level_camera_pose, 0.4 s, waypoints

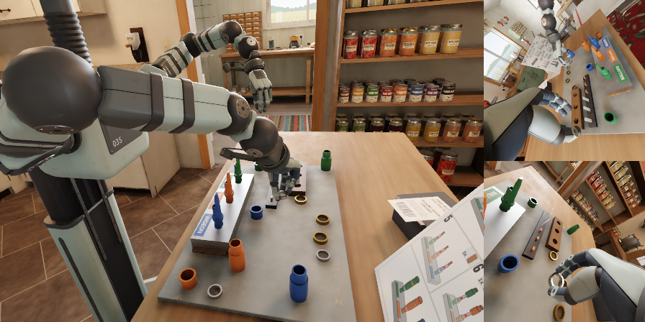R 67 349 519, 1 100 1, 62 -1 79, 23, tips 12 20 105, 20 56 106, 5 55 105, -9 34 53. L 40 243 854, 1 100 0, -36 0 93, 27, tips 12 -19 105, 20 -59 105, 5 -59 105, -8 -34 56. Base. Camera 460, -3 45 89, 100 8 0
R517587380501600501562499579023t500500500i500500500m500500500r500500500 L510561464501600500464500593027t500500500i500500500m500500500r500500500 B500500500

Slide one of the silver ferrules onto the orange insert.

R502575388501600501562499579008t500506499i500498500m500498499 Li500501500m500501500r500500499
